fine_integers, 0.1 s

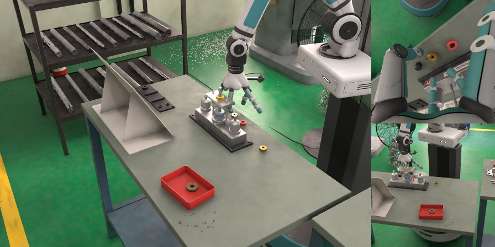R 447 -41 63, 0 0 -100, 95 32 0, 70, tips 0 -44 146, 113 -37 129, 25 35 146, -26 35 146, -113 -37 129. Base. Camera 906 1274 857, -16 -83 -54, -98 21 -3
44666,-4150,6342,-18361,-25447,36,7013,0,-4352,14649,11260,-3677,12937,2491,3470,14604,-2556,3455,14631,-11262,-3655,12942,0,0,0

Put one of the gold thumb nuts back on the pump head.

44609,-4231,4657,-18393,-25489,17,7030,0,-4392,14635,11246,-3680,12949,2485,3422,14599,-2555,3473,14628,-11262,-3655,12842,-2,-3,0
